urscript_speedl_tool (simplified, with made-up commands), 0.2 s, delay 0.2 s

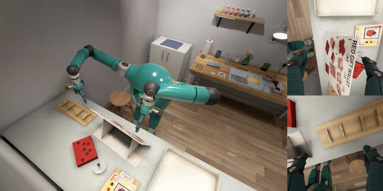R -435 772 779, 2 100 -5, -67 5 74, 126, tips 0 -75 145, 12 74 147, -12 74 147. L 52 642 471, -5 100 -7, -57 -8 -82, 126, tips 0 75 145, 12 -73 147, -12 -74 147. Base. Camera 981, 5 68 73, 100 -7 0

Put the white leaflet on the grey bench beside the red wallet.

halt
